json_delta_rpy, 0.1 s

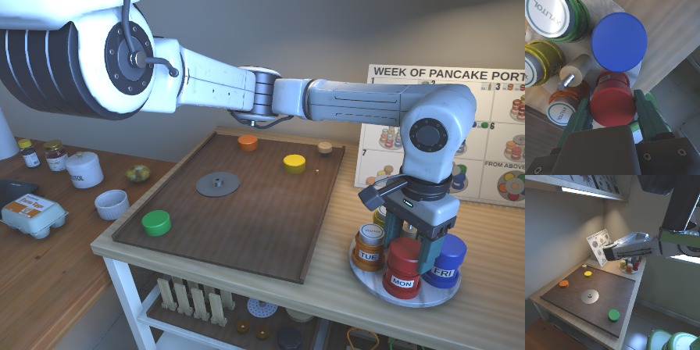R 536 -345 96, 0 0 -100, -65 -76 0, 58. Base. Camera 51 -287 531, 79 31 -54, 33 -94 -5

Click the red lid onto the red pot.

{"arm": {"position": {"x": 0.0, "y": 0.0, "z": 2.3}, "grip": 0.56}}
